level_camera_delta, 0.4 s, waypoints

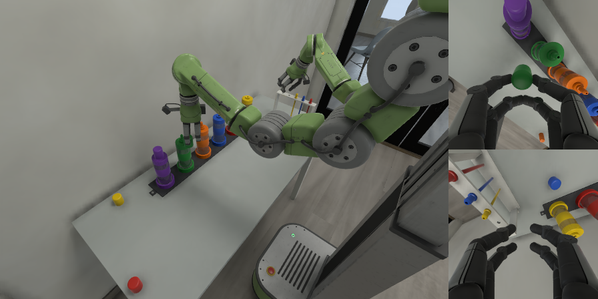R 321 521 1018, -19 91 36, -90 -1 -43, 22, tips 18 -19 147, 18 19 146, -18 19 146, -18 -20 147. L -101 521 614, 1 100 -1, -9 1 100, 26, tips 19 19 145, 18 -23 146, -18 -4 139, -18 4 139. Base. Camera 1507, 2 69 73, 100 -2 0

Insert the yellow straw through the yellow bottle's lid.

R575503544500518499499i500500500m500500500r500501500 L501476545501544500485t499456469i500561447m500540465r500460463 B500500500
